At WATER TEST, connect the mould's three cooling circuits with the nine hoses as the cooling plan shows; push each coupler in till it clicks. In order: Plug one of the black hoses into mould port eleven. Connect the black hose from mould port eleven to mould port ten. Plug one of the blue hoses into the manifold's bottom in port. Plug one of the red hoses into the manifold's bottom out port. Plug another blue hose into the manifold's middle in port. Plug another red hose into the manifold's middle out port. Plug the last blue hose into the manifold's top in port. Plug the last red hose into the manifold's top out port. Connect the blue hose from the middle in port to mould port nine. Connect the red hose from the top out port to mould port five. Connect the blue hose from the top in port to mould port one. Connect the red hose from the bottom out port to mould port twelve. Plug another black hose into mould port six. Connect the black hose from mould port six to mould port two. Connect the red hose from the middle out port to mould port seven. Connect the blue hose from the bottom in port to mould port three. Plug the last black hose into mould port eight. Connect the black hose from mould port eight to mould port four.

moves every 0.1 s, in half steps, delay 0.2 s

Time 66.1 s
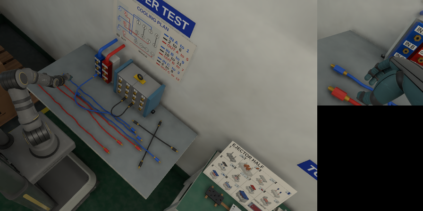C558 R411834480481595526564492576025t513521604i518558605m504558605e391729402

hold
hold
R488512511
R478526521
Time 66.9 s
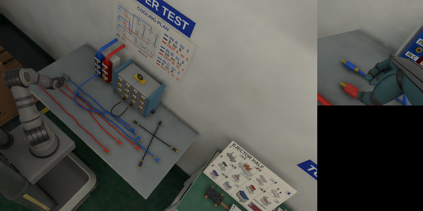C558 R407841483480595526562492578025t513521604i518558605m504558605e389735407

R501524499
R501520499
R500512500
hold
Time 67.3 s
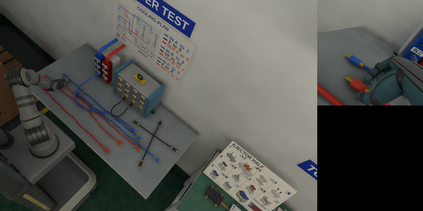C558 R406846483480594526563492578025t513521604i518558605m504558605e388738410

hold
R503500500t500502500i500498500m500497500
Rt500505500i500496500m500495500
hold
Rt499505500i500496500m500495500
Rt499504500i500496500m500494500
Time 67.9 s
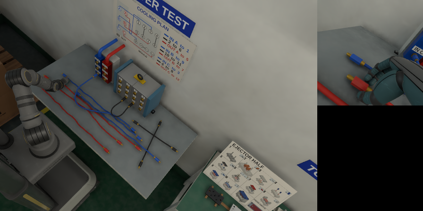C558 R406847483480594526563492578020t513523604i518556605m504556605e388739411

Rt500502500i500496500
Rt500499500i500501500m500494499
Rm500493499
Rm500493499
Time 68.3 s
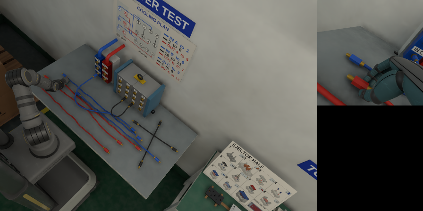C558 R407847484480594526563491578015t513525605i518553606m504553606e388739411

hold
Rt500506499i499497500m500498499
Rt501515496i499492498m500496498
Rt502522492i499487495m500493496
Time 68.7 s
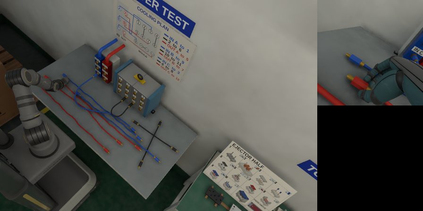C558 R407847484480594526563491578015t513524605i518554605m504549606e388739411

Rt502521492i500487495m500491496
Ri500486495m500490495
Rt502520492m501491496
R501500499
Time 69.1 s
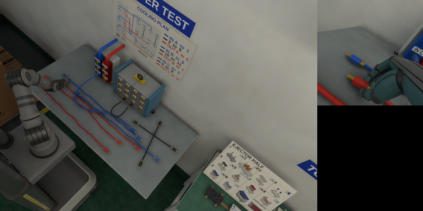C558 R406847484480594526562491578010t513528604i518552605m503550606e388739411

R503486497
R506466497499504501500
R517444498497516503500t501515495i498491497m499493497
R531432495496532504500
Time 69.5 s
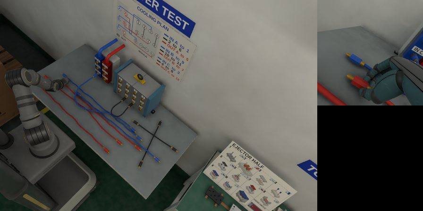C558 R406846483480594526563492578010t513528604i519552605m504550606e388737409

R551430493494550508500
R567434492494564511500t502516494i499490496
R578444489495572513500t502519493i500488496m501492497e413542472
R581456486497574514500t502521492i500487495e422558488
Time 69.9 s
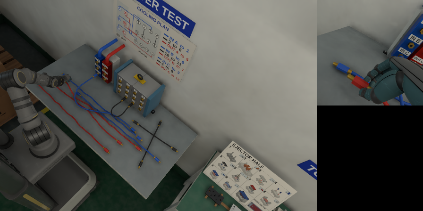C558 R413835482482595527578496563010t513527604i517552605m503549605e380735402

R584468484498576513500t502522491i500486495m501492496e443564504
R587476484500576514500e463566519
R587482487501576513500e482566531
R588486488502576514500e502556540
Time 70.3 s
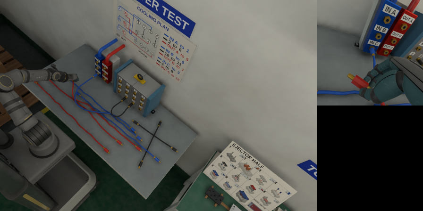C558 R427827480487594532597506522010t513528604i518552605m503549606e369745402

R589490489504576513500
R592494490504576513500
R594510494505572511500
R592526498507568510500
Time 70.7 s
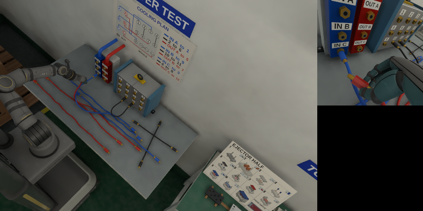C558 R443825478496592538596514475010t513528604i518552605m503549605e371754410

R579544505507554507500
R563552511507540504500
R548546521504522502500
R536532524
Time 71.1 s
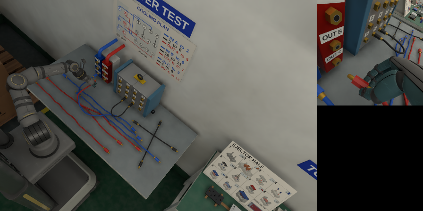C558 R458830479506591541578521441010t513528604i518552605m503549605e382763419

R522516518501502501500
hold
Rt501518493i499488496m501493497
Rt501515495i499490497
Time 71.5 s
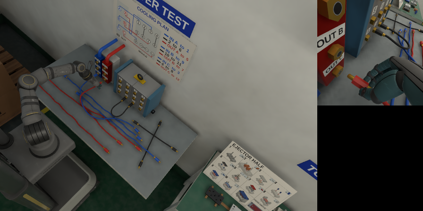C558 R464836482508591541574522436010t513528604i518552605m503549605e388767423

hold
R503498500
R507498507499496501500
R512496513497492503500
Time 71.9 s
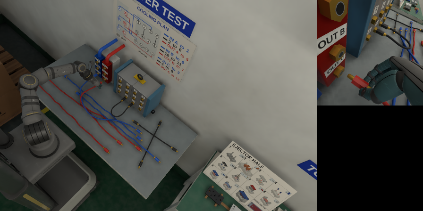C558 R464836482508591542574523436010t513527604i517552605m504549606e387767422

R514498514497492503500
R511498512
R508498509
R508498506
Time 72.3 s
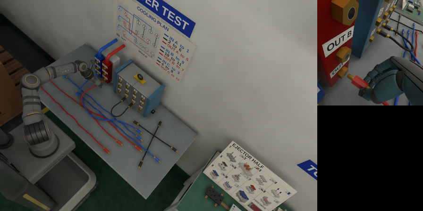C558 R466835484506591541576523439010t513527604i517552605m504549606e391767424

R508498506
R508500506
hold
Rt502518493i500489496
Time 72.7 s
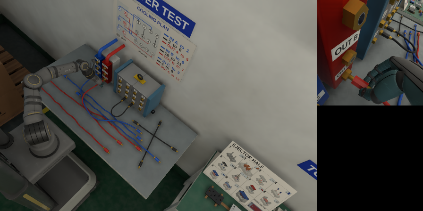C558 R467835486505591540576523439010t513527604i517552605m504549606e392768424

Rt502520492i500488495m500492496
Rt503522491i500486495m500491496
hold
R503498503t502522491
R506498506
R508500509
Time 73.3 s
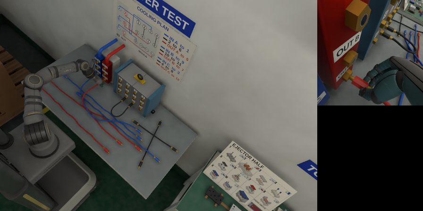C558 R467835486505591540576523439010t513528604i519552605m504549606e393768424

R511500512
R511500512
R511498514
R512498519
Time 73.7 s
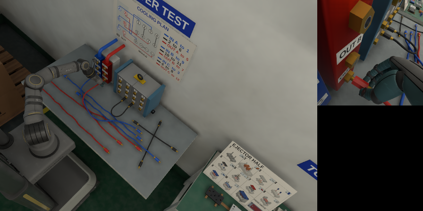C558 R468835487505591540575523438010t512528604i519552605m504549606e394768425

R512498522
R512500522
R508498520
R505498517
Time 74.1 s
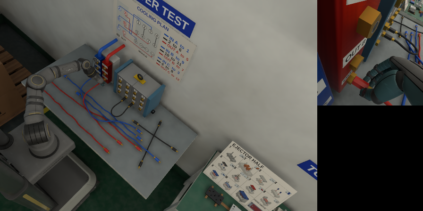C558 R469835488505592540575522438010t511528604i518552605m503549606e396769425

R501498507
R499500499
R499500496
hold
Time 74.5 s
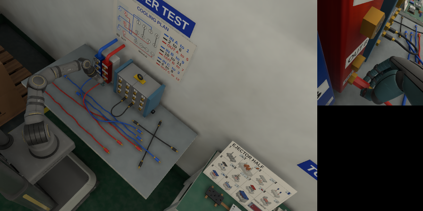C558 R468835488505592540575522438010t511528604i518552605m503550606e396769425

hold
hold
Rt503521492
Rt502515494i498490496m500495497
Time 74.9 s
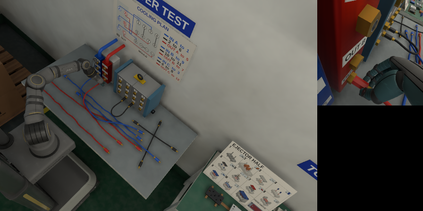C558 R468835488506591540576523439010t513528604i519552605m504549606e395768425

Rt501503499i499499499m500503499
Rt500494500i499505500m500508499
Rt500493500i500505500m500508500
Rt500493500i500505500m500507500
Rt500496500i500502500m500503500
Rt500499500
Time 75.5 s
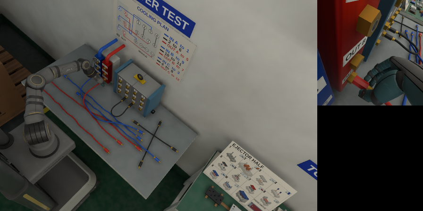C558 R468835488506591541576523439021t513523604i518557605m503556605e395768425

R500496497m500499500
R492478486500498500500e482490495
R482460476500494500500
R473454465497482497500
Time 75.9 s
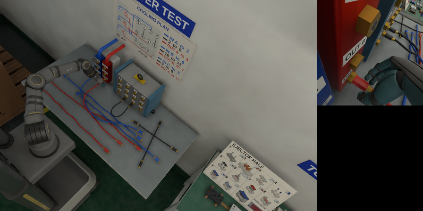C558 R468834488505591541576523439024t512521604i518558605m503558605e394768425

R470458462493466496500
R467470457490448493500
R464476454492436491500
R462484454492430488500
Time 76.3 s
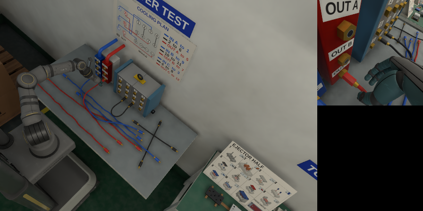C558 R462827481500592539586519453024t512521604i518558605m503557605e385759419

R462488454493428487500
R460494458493426487500
R460500461495426486500
R460506464496426487500
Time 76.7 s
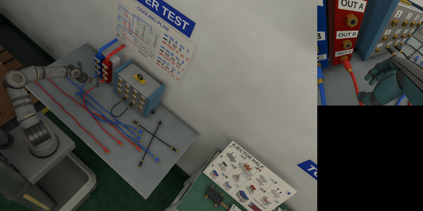C558 R455825473491594533599511494024t512521604i518558605m503557605e381743410

R458510462498428486500
R458510462499428487500
R457510464502428484500
R462518472506430486500
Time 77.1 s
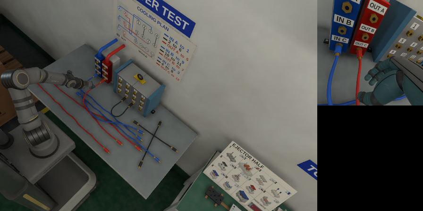C558 R447827466486596525592503538024t512521604i518558605m503557605e396725400

R468530478506436489500
R479540487504450493500
R487544493503466497500
R496532498503482500500
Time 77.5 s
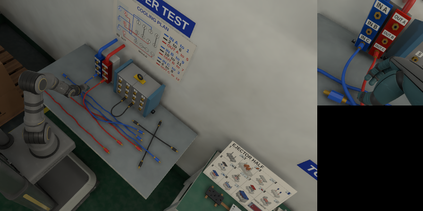C558 R441831461486596523570494571024t512521604i518558605m503557605e415720395

hold
R501504499
hold
hold
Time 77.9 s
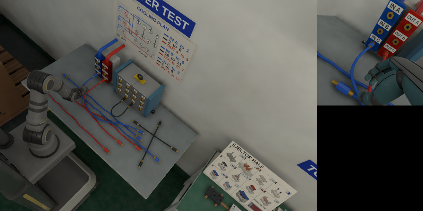C558 R440835461484596523564493576024t512521604i518558605m503557605e418722398

R486508514499498501500
R468518528500496500500
R461530532500496500500
R468538525500496500500
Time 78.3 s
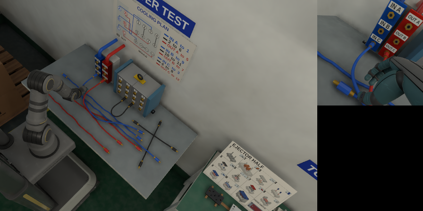C558 R438837463483596522564493577024t512521604i518558605m503557605e417724400

R483540514
R494538506
R499532501
R501526499
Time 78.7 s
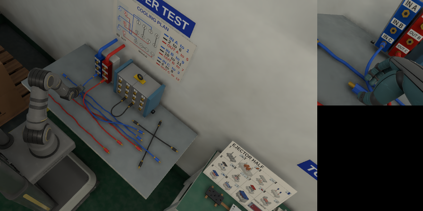C558 R433844466483596522562493578024t512521604i518558605m503558605e416729406

R506518494
R512510492
R516510488
R520508486m499499501
